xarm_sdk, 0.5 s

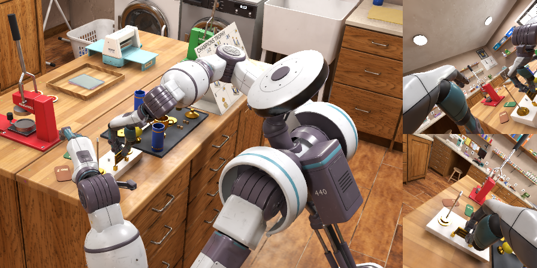R 646 150 87, 5 1 -100, 99 16 5, 0, tips 21 49 152, 34 66 154, 7 66 153. L 565 431 223, 69 -31 -66, -60 28 -75, 119, tips 21 14 152, 30 -130 154, 6 -130 154. Base. Camera -403 1302 1081, 47 -73 -51, -81 -58 8
right.set_servo_cartesian([645.9, 150.0, 87.3, 177.3, 0.0, 98.9])
right.set_gripper_position(0)
right.move_thumb(20.9, 48.7, 152.0)
right.move_index(33.9, 65.6, 153.6)
right.move_middle(7.0, 65.9, 153.4)
left.set_servo_cartesian([565.2, 430.5, 222.7, -131.0, 0.2, -114.5])
left.set_gripper_position(850)
left.move_thumb(21.3, 13.5, 151.9)
left.move_index(29.9, -129.6, 153.6)
left.move_middle(5.8, -130.1, 154.5)
base.move(0.0, 0.0, 0.0)

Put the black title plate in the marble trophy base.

right.set_servo_cartesian([646.7, 147.4, 80.5, 175.9, -0.1, 99.4])
right.move_thumb(24.0, 77.8, 138.9)
right.move_index(30.2, 51.6, 147.6)
right.move_middle(6.8, 51.6, 145.8)
left.set_servo_cartesian([565.3, 430.3, 222.5, -131.1, 0.2, -114.5])
